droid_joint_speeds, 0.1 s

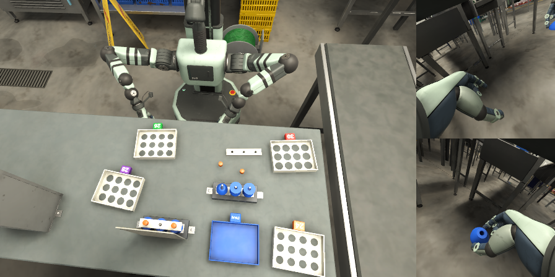R joints 164 77 28 132 47 -6 -34, 421 -234 595, -5 41 -91, 99 14 0, 23, tips 12 15 105, 12 63 106, 6 37 56, -9 35 50. L joints 147 53 40 137 30 3 -17, 411 112 593, -12 -41 -90, -97 26 1, 39, tips 12 -4 105, 13 -74 106, 5 -37 62, -8 -34 55. Torso joints 289. Base. Camera 1043 187 1771, -43 -8 -90, -11 99 -4

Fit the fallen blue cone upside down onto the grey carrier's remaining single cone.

[0.02, -0.02, -0.03, 0.01, -0.02, 0.01, 0.01, 0.91, 0.000, 0.000, 0.000, 0.000, 0.000, 0.000, 0.000, 0.000, 0.000, 0.000, 0.000, 0.000, 0.03, 0.03, -0.01, -0.01, 0.01, -0.03, -0.02, 0.51, 0.000, 0.000, 0.000, 0.000, 0.000, 0.000, 0.000, 0.000, 0.000, 0.000, 0.000, 0.000, 0.088, 0.000, 0.000, 0.00]
